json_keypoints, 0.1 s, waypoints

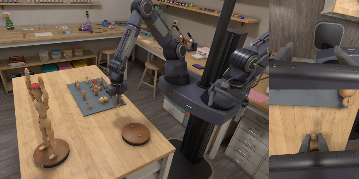R 464 -216 98, 0 0 -100, -100 -3 0, 20. L 240 255 265, 0 0 -100, 0 -100 0, 110. Base. Camera 923 499 707, -54 -66 -52, -80 60 7
{"right": {"points": [463.9, -215.9, 217.7, 483.7, -215.1, 97.7, 443.7, -216.4, 97.7]}, "left": {"points": [240.2, 255.0, 385.4, 240.0, 190.0, 265.4, 240.0, 320.0, 265.4]}, "base": [0.0, 0.0, 0.000]}

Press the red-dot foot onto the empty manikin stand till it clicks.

{"right": {"points": [463.4, -208.1, 218.1, 473.0, -208.5, 98.1, 453.1, -207.4, 98.1]}, "left": {"points": [240.3, 254.8, 385.4, 240.2, 189.7, 265.5, 240.2, 319.7, 265.4]}, "base": [0.0, -0.2, 0.000]}
